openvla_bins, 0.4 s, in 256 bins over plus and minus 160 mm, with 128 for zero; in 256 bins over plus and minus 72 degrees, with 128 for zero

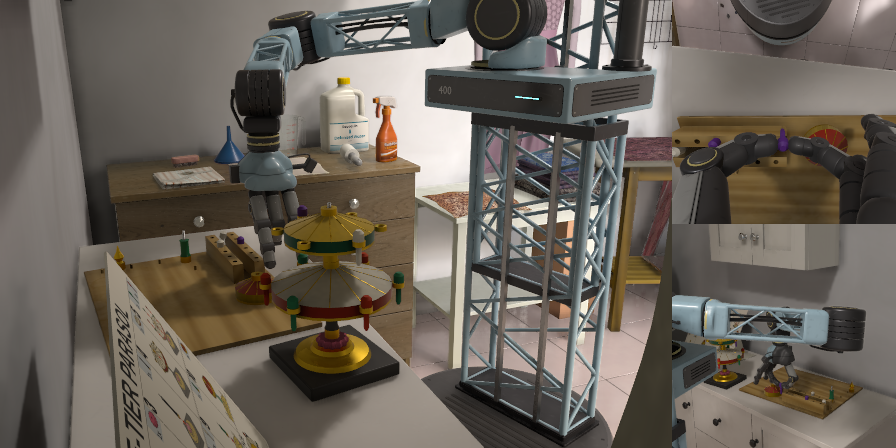R -128 32 1247, 2 95 30, 38 27 -88, 11, tips 0 -19 158, 30 106 171, 0 15 160, -30 108 170. Base. Camera 1283, -2 -95 -30

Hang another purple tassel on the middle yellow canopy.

144 82 82 128 132 129 0 128 128 128 128 128 128 128 128 128 128 128 128 128 128 128
